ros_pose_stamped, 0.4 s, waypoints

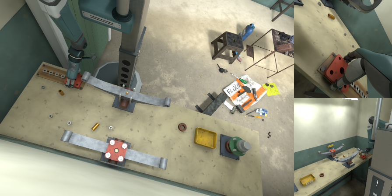R 142 392 22, 17 0 -99, 0 100 0, 79, tips 15 -1 126, 21 92 126, 4 93 125. Base. Camera -216 741 866, -9 -41 -91, -95 -24 21
pose: {position: {x: 0.1419, y: 0.3915, z: 0.0222}, orientation: {x: 0.002, y: 0.997, z: 0.001, w: 0.083}}
gripper: {position: 0.0790}
thumb: {thumb_x: 0.0147, thumb_y: -0.0013, thumb_z: 0.1258}
index: {index_x: 0.0209, index_y: 0.0923, index_z: 0.1256}
middle: {middle_x: 0.0041, middle_y: 0.0931, middle_z: 0.1254}
base: {forward: 0.0000, left: 0.0000, turn_left: 0.000}

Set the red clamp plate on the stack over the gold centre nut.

pose: {position: {x: 0.1418, y: 0.3918, z: 0.0383}, orientation: {x: 0.001, y: 0.997, z: 0.001, w: 0.083}}
gripper: {position: 0.0633}
thumb: {thumb_x: 0.0168, thumb_y: 0.0370, thumb_z: 0.1239}
index: {index_x: 0.0203, index_y: 0.0638, index_z: 0.1236}
middle: {middle_x: 0.0042, middle_y: 0.0781, middle_z: 0.1243}
base: {forward: -0.0001, left: 0.0000, turn_left: 0.000}
